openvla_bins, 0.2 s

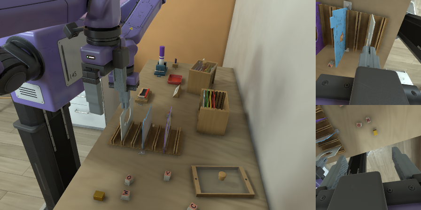R -109 -19 498, -3 84 54, -33 50 -80, 94. L -118 -3 808, -4 85 53, -98 -13 14, 2. Base. Camera 593, 4 -84 -53

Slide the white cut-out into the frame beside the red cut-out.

128 128 128 128 128 128 255 130 99 110 128 128 128 0 128 128 128
